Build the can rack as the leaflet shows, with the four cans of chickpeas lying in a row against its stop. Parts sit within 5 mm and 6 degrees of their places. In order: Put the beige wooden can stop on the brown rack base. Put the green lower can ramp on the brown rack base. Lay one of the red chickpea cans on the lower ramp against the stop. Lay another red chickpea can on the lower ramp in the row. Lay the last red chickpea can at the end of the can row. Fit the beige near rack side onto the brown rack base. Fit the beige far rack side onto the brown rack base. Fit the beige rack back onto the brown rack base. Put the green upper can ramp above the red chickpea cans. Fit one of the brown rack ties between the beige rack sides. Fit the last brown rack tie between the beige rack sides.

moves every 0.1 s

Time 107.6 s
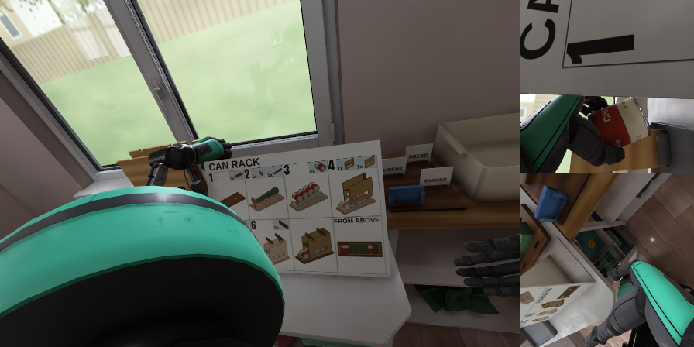C533 R564599306405521523527592528096t515488623i521606624m504606625r487607622l472604602e570576209 L443583409483575564415522452062t516494624i521416625m504417625r487418621l473420609e413582291 E563527

L516486499487492488500
L515488499487492489500
L515490499487491489500
L515492500487491489500
L515493500487491490500
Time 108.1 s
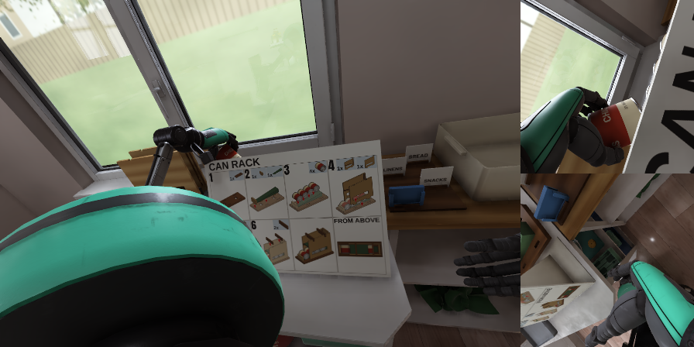C533 R564599306405521523527592528096t515488623i521606624m504606625r487607622l472604602e570576209 L451579408491590542429524434062t514494624i521417625m504417625r487418621l473420609e415579301 E563527

L514493500487490490500
L514493499487490490500
L515494500487490491500
L515494500487490491500
L515496500486489491500
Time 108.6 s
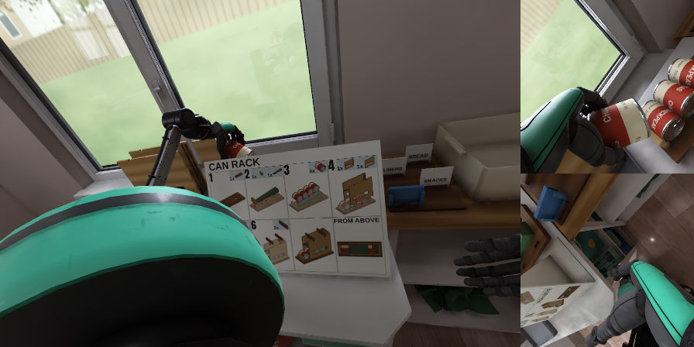C533 R564599306405521523527592527096t515488623i521606624m504606625r487607622l472604602e570576209 L459577407502598518447517417062t514494624i521417625m504417625r487418621l473420609e418574310 E563527

L515496499486489491500
L516496499487489492500
L516497500487488492500
L516497500487488493500t502475498m500506499r501503500
L517498500488488493500
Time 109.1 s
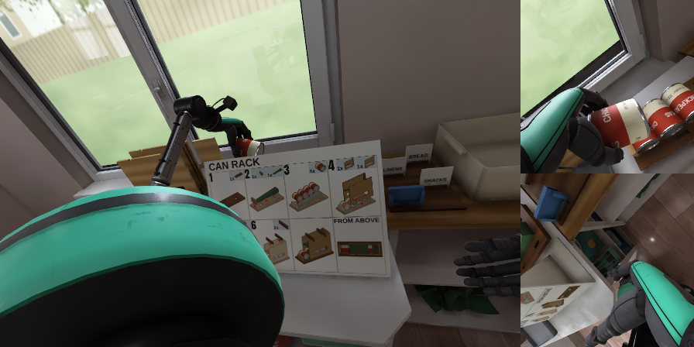C533 R564599306405521523527592527096t515488623i521606624m504606625r487607622l472604602e570576209 L468576406515599496467501406062t514494624i521417625m504417625r488418621l473420609e421570318 E563527

L518498499488487494500
L518499499488486494500
L519499499488486495500
L520500499488486496500
L521500498489485497500
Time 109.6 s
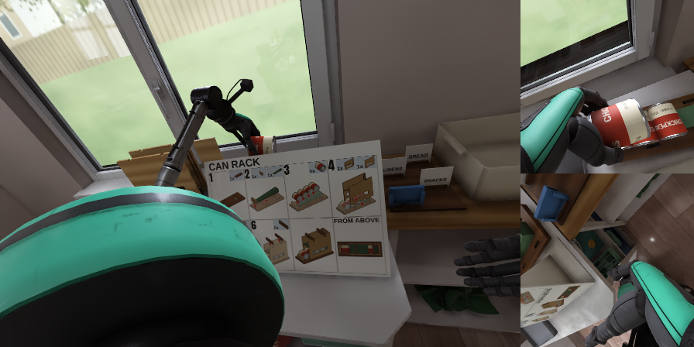C533 R564599306405521523527592527096t515488623i521606624m504606625r487607622l472604602e570576209 L479577405528594480491481402062t514494624i521417625m504417625r488417621l473420609e425565324 E563527

L522501498490485499500
L523501498490484500500
L524501498491484501500
L524502498492484503500
L525502497493484505500
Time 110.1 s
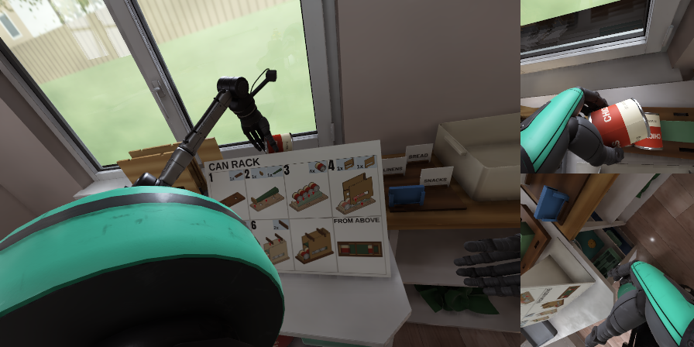C533 R564599306405521523527592527096t515488623i521606624m504606625r487607622l472604602e570576209 L492579404532591473520466408062t514494624i521416626m504417625r488417621l473420609e430557331 E563527

L525502497493483506500
L525503497494483507500
L525503497496484509500t503476498r500503500
L524504496497485510500
L523504496498485511500
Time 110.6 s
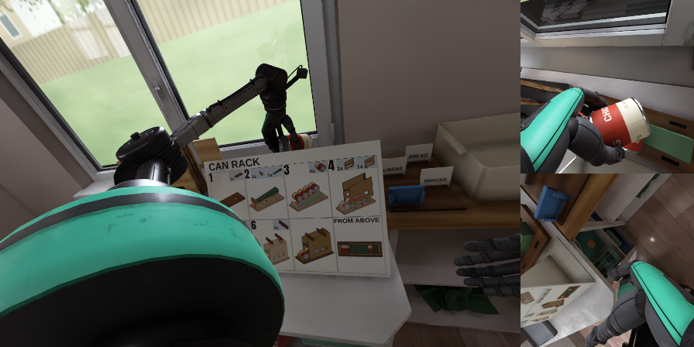C533 R564599306405521523527592527096t515488623i521606624m504606625r487607622l472604602e570576209 L505582402526593473551463422062t516494624i521416626m504417625r488418621l473420609e439538339 E563527

L522505496499485511500
L522504496500485511500
L522505496501485512500t500476497r500503500
L523506495502485512500
L523507494503485511500
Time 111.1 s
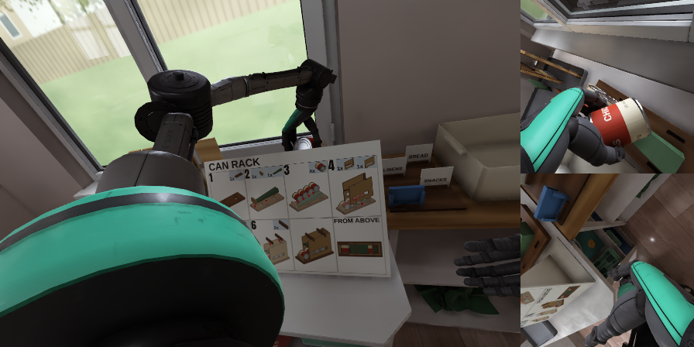C533 R564599306405521523527592527096t515488623i521606624m504606625r487607622l472604602e570576209 L517586400512597479577478440062t516494624i521416626m504417625r488418621l473420609e462519342 E563527

L522508494504486510500
L521509493506486510500
L521510491507486508500t499476498
L520511489510486505500
L518513489512487502500
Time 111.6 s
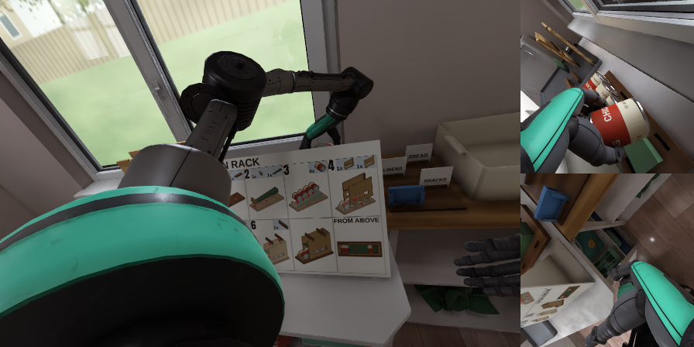C533 R564599306405521523527592527096t515488623i521606624m504606625r487607622l472604602e569576209 L527593397502600494592496460062t515494624i521416626m504417625r488418622l473420609e484519340 E563527

L515514488513490499500
L512514488512492498500e504503499
L507513488510494497500e501503502
L504513489507495497500e499502501
L501510491e499501501
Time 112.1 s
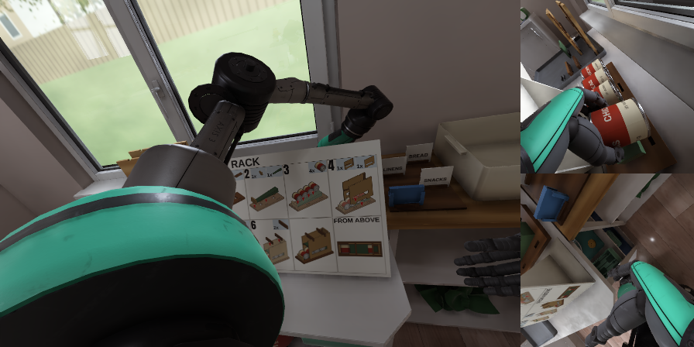C533 R564599306405521523527592527096t515488623i521606624m504606625r487607622l472604602e570576209 L532601391505599512596499472062t515494624i521416626m504417625r488418622l473420609e487521340 E563527

L499506493e499501501
L499503495501500500500e500501501
L500500498501500500500e498500500
hold
hold
hold
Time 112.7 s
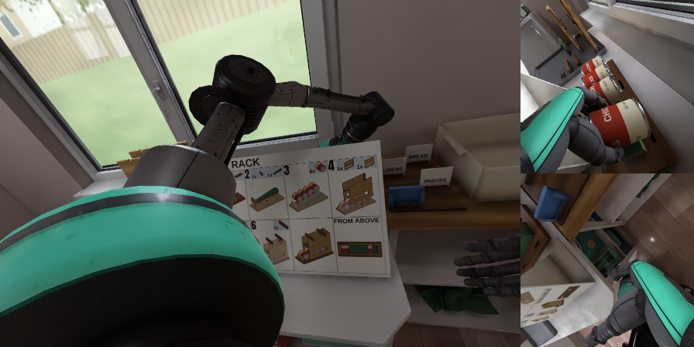C533 R564599306405521523527592528096t515488623i521606624m504606625r487607622l472604602e570576209 L532603390505599513596499472062t515494624i521416626m504417625r488418622l473420609e487521340 E563527

L499500500501500499500
L499501499502499498500
L498502499502499498500
L498502499502499498500
L498503498502500499500
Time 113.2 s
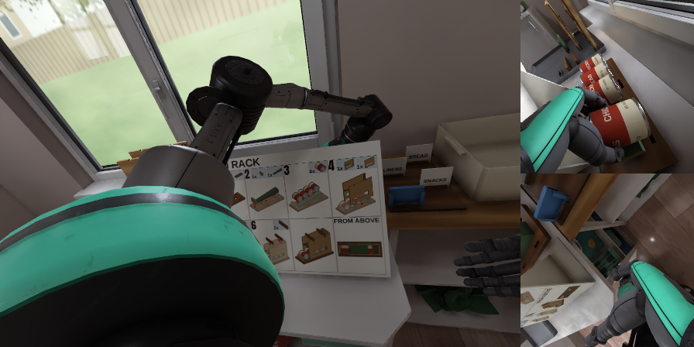C533 R564599306405521523527592528096t515488623i521606624m504606625r487607622l472604602e570576209 L532604390507599515596497473062t515494624i521416626m504417625r488418622l473420609e485521340 E563527

L499503497
L499502496
L499503496
L499503496
L499503496
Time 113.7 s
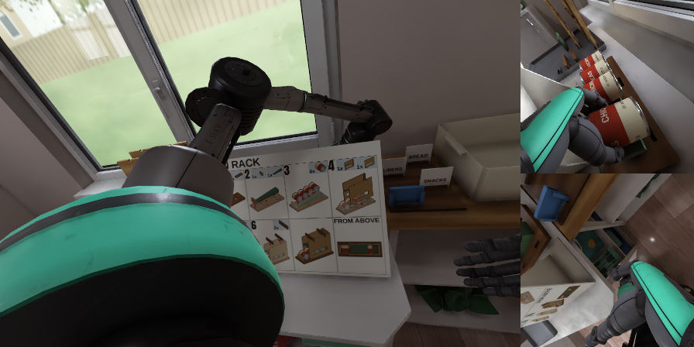C533 R564599306405521523527592528096t515488623i521606624m504606625r487607622l472604602e570576209 L532607389508598516596497473062t515494624i521416625m504417625r488417622l473420609e485522341 E563527

L498503497
L498503497
hold
hold
L500500499
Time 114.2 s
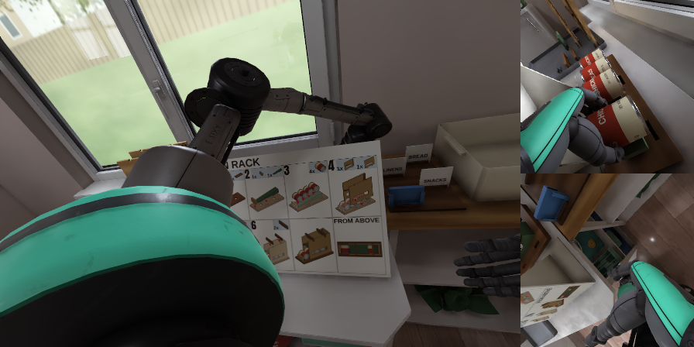C533 R564599306405521523527592528096t515488623i521606624m504606625r487607622l472604602e570576209 L531608388508598517596497473062t515494624i521417625m504417625r488417622l473420609e484522341 E563527

hold
Lt500481499i500510499m500505499r500503500
Lt500494500i500503500m500502500r500501500
Lt500501500i500499500m500499500r500499500l500499500
Lt500501500i500499500r500499500l500498500
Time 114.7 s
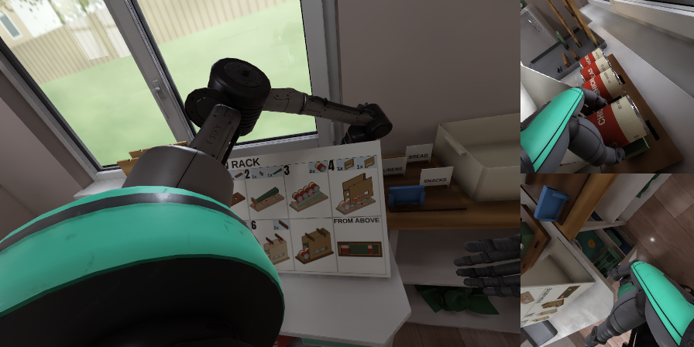C533 R564599306405521523527592528096t515488623i521606624m504606625r487607622l472604602e570576209 L531608387508598516596497473065t515496624i521416625m504416625r487416622l473420609e484522341 E563527

Lt500501500i500498500m500498500r500498500l500497500
L500498500t500502500i500498500m500497500r500497500l500497500
Lt500503500i500496500m500496500r500496500l500496500
Li500497500
Lt501500500i500497500m500497500r500496500l500495500
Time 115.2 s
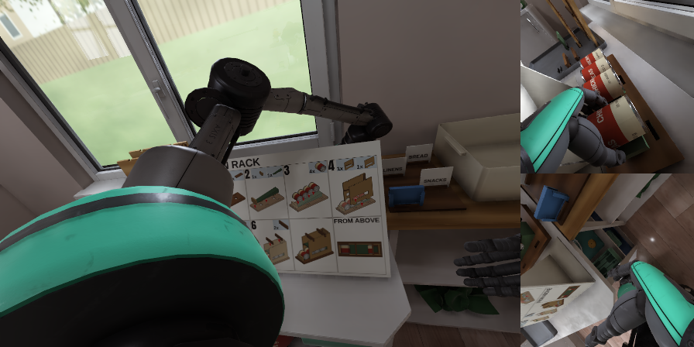C533 R564599306405521523527592528096t515488623i521606624m504606625r487607622l472604602e570576209 L531608387508598516596497473072t515499624i521412625m504412625r487412622l473415609e484522341 E563527

Lt500499500l500498500
L500497501l500499500
L501494504l500499500
L502490506
L502487508
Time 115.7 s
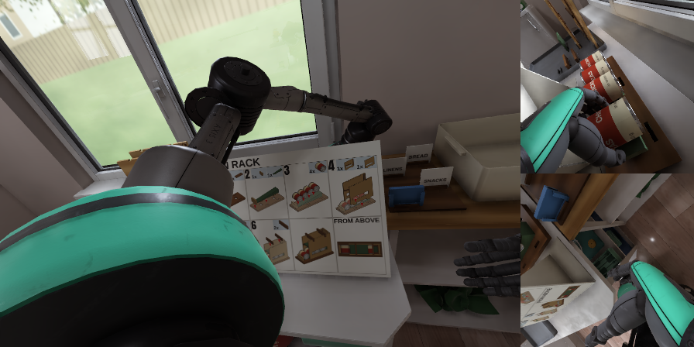C533 R564599306405521523527592528096t515488623i521606624m504606625r487607622l472604602e570576209 L532606389507598516596497473074t515498624i521410625m504410625r487409622l473410609e485521340 E563527

L502486509
L503487508
L503488508
L502489508t500499500l500497499
L502486509
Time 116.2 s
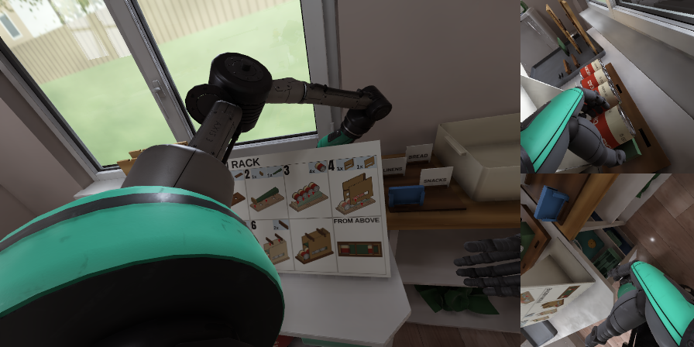C533 R564599306405521523527592528096t515488623i521606624m504606625r487607622l472604602e570576209 L533599393507598516596497473074t515498624i521410625m504409625r487409622l473410609e486520340 E563527

L503482511
L502477513
L500473513
L498472511
L497474508
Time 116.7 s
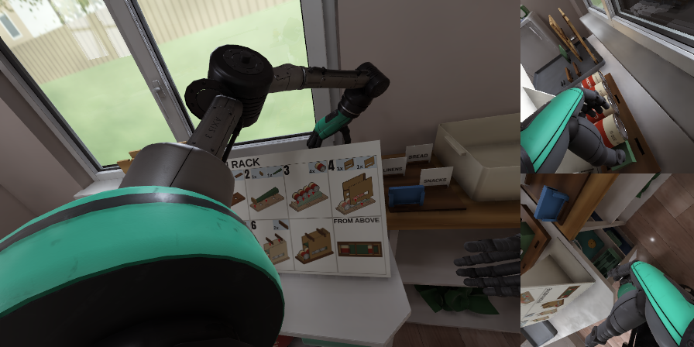C533 R564599306405521523527592528096t515488623i521606624m504606625r487607622l472604602e570576209 L533587400508598516596497473073t515497624i521410625m504410625r487409622l473408608e487517339 E563527

L496482505
L498491503
hold
hold
L500500499
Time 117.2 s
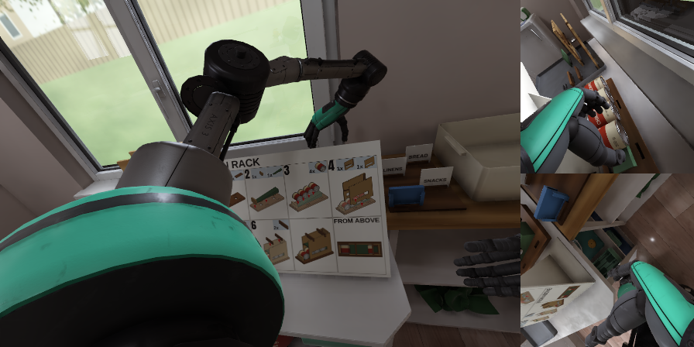C533 R564599306405521523527592528096t515488623i521606624m504606625r487607622l472604602e570576209 L532582401507598516596497473073t515497624i521410625m504410625r487409622l473408608e486516339 E563527

B498502500
B490507499
B480514499
L496499500500500499500t500499500 B471521498
B465527498
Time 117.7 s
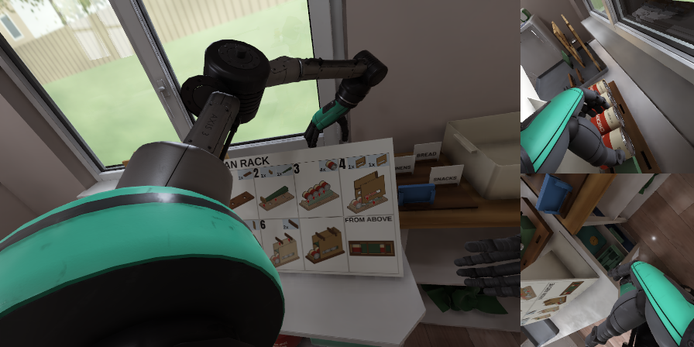C533 R564599306405521523527592528096t515488623i521606624m504606625r487607622l472604602e569576210 L532582401507598516596497473073t515497624i521410625m504410625r487409622l473408608e485516339 E563527

B460530498
B459530498
B461529497
B466525497
B473520498
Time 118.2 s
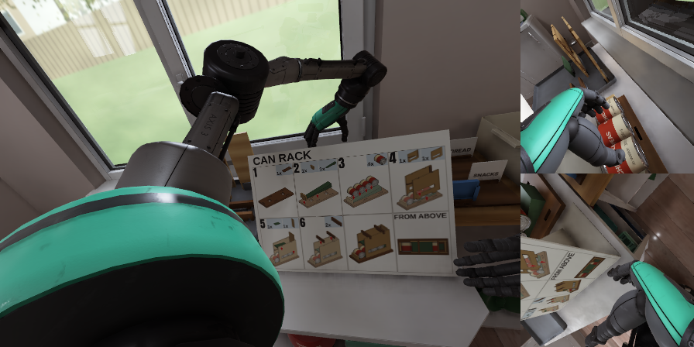C533 R564599306405522523527592528096t515488623i521606624m504606625r487607622l472604602e570576209 L533583401508598516596497473072t515497624i521410625m504410625r487409622l473408608e486516339 E563527

B482513499
hold
hold
hold
hold
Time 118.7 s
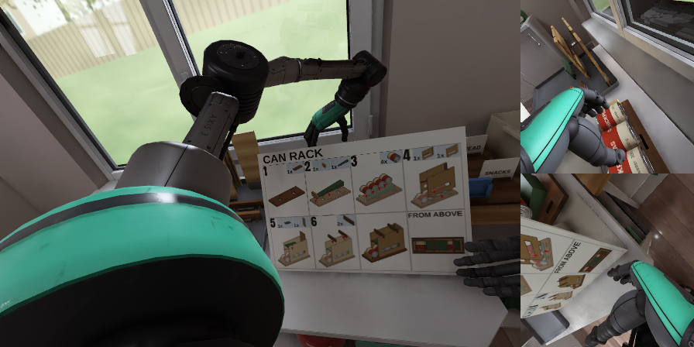C533 R564600306405521523527592528096t515488623i521606624m504606625r487607622l472604602e569576209 L532583401508598516596497473072t515497624i521410625m504410625r487409622l473408608e485516339 E563527

hold
hold
hold
hold
hold
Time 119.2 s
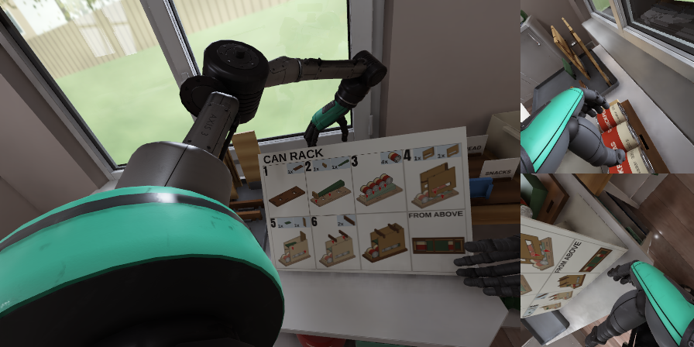C533 R564599306405521523527592528096t515488623i521606624m504606625r487607622l472604602e569576209 L532583401508598516596497473072t515497624i521410625m504410625r487409622l473408608e486516339 E563527

hold
L499499500t500499500i500501500m500501500
L494495503501504503500t500493500i500506500m500506500r500505500l500506501
L488491506502508507500t500488500i500512500m500512500r500511500l500511501
L482486509502511509500t500495500i500502500m500501500r500507500l499505501
L477484510502513510500t500489500i500505500m500502500r500506500l499504500
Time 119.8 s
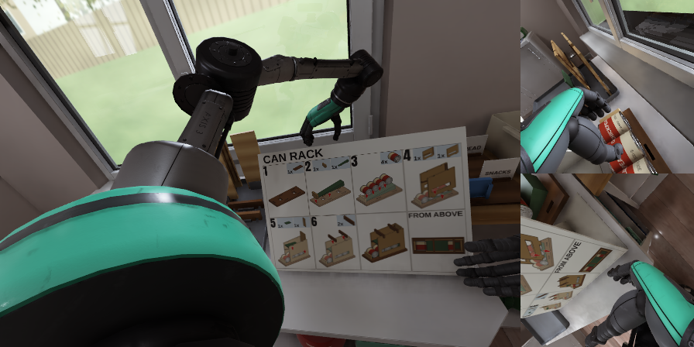C533 R564599306405521523527592528096t515488623i521606624m504606625r487607622l472604602e569576209 L528579403501598518593505464055t515488624i521418625m504418625r487418622l473416609e482514339 E563527

L473481512501515510500t500498500m500504500l500503500
L469479513500516510500t500496500i500503500m500503500
L465476514499516509500t501488498i500508499m500506499
L461474514497516508500t500499500i500501500m500501500
L458473515495516506500t499504500m500501500
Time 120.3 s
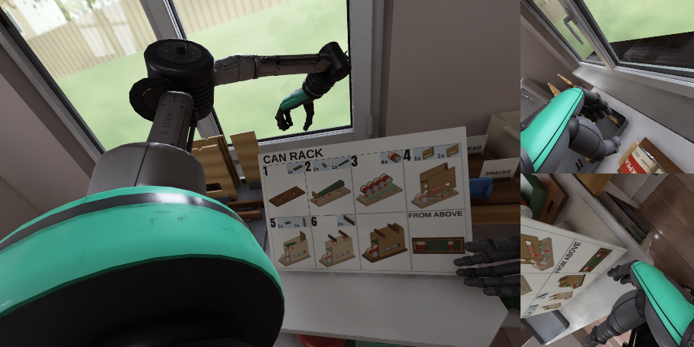C533 R564599306405521523527592528096t515488623i521606624m504606625r487607622l472604602e569576209 L511568411490598518577519439039t516477624i521424625m504422625r487420622l473419609e465510339 E563527

L456472515493516505500
L454473514491515503500
L452474513490514503500
L451475512489514502500
L451475511489514502500e474517495
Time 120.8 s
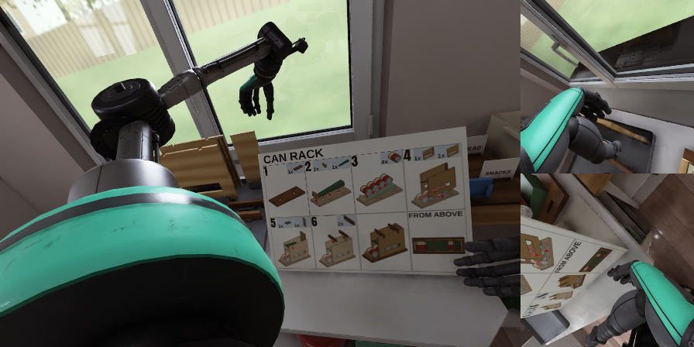C533 R564599306405521523527592528096t515488623i521606624m504606625r487607622l472604602e570576209 L489555417488599507558512419048t515484624i521422625m504421625r487421622l473419609e442519337 E563527

L450478510489514501500e479506493
L448479508489514501500
L446481506490514500500
L446485504491515500500
L446489502494516498500
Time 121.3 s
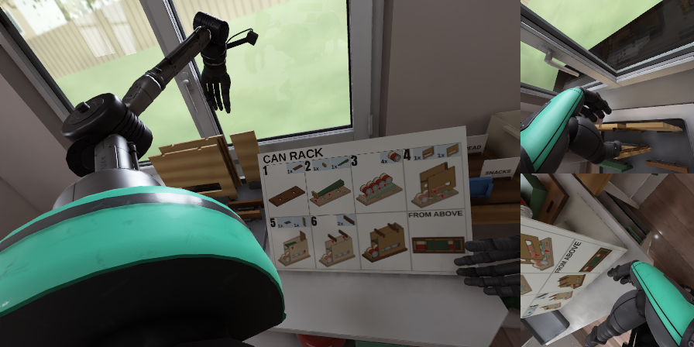C533 R564599306405521523527592528096t515488623i521606624m504606625r487607622l472604602e570576209 L459544421487599489532493405048t515484624i521422625m504421625r487421622l473419609e431519332 E563527

L446493499496516496500
L447499496498516495500
L449504494500517494500
L453509492502517493500
L457514490504516492500
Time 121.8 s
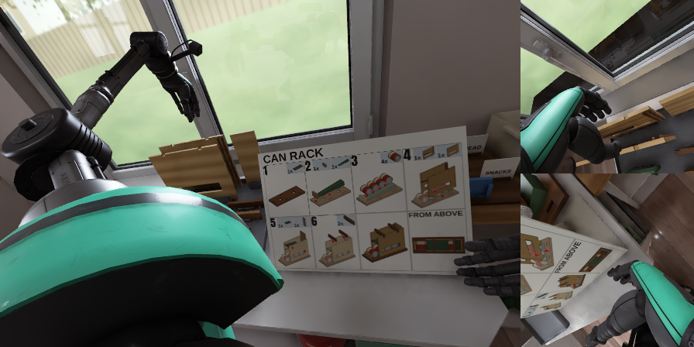C533 R564599306405521523527592528096t515488623i521606624m504606625r487607622l472604602e570576209 L432545419493599489501489401048t515484624i521422625m504421625r487421622l473419609e417520322 E563527

L462520488505516493500
L466523488505516495500
L474525489505514497500
L481525491504510498500
L489520494502506499500
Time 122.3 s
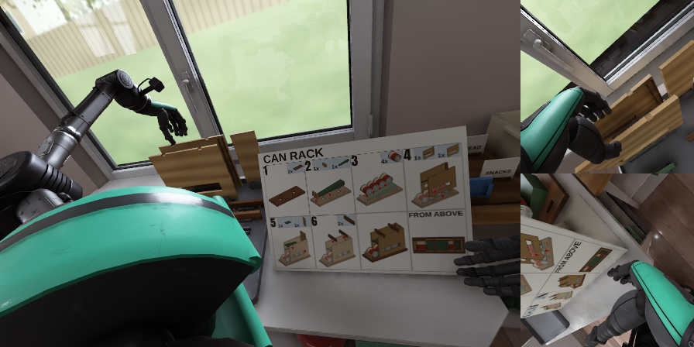C533 R564599306405521523527592528096t515488623i521606624m504606625r487607622l472604602e570576209 L417556414500600498476498403048t515484624i521422625m504422625r487421622l473419609e406528310 E563527

L495514497501503500500
L498508499
hold
hold
hold
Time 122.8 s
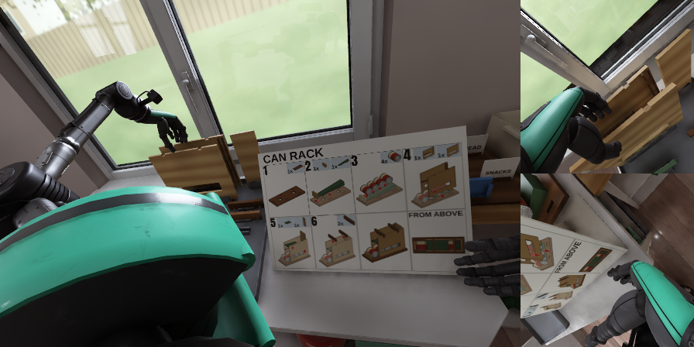C533 R564599306405521523527592528096t515488623i521606624m504606625r487607622l472604602e570576209 L415561413500600500472500404048t515484624i521422625m504421625r487421622l473419609e405530309 E563527

L500506500t500495500i500505500m500505500r500505499l500504500
L500513500
L499521500i500505500m500504500r500505500l500504500
L499525499t500497500i500505500m500504500r500505500l500504500
L499528499t500497500i500505500m500504500r500505500l500504500
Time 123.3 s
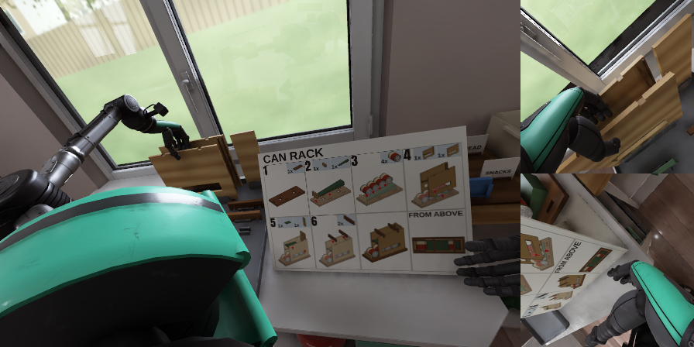C533 R564599306405521523527592528096t515488623i521606624m504606625r487607622l472604602e570576209 L414571413500600500472500404035t515479624i521429625m504428625r487428621l473425609e404533308 E563527

L500530500t500497500i500505500m500504500r500505500l500504500
L500529500t500497500i500505500m500504500r500505500l500504500
L500527500t500496500i500505500m500504500r500505500l500504500
L500523500i500505500m500504500r500505500l500505500
L500518500t500496500i500505500m500504500r500505500l500505500
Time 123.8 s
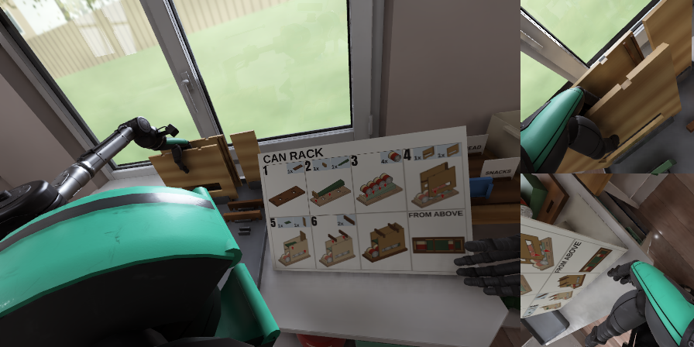C533 R564599306405521523527592528096t515488623i521606624m504606625r487607622l472604602e570576209 L415584413500600500472500404024t515474624i521436626m504434625r487435621l473431609e404537307 E563527

L500512499t500496500i500506500m500504500r500505500l500505500
L500508499t500496500i500506500m500504500r500505500l500505500
L500504500t500496500i500506500m500504500r500505500l500505500
Lt500496500i500506499m500504500r500505500l500505500
Lt500496500i500506499m500504500r500505500l500505500
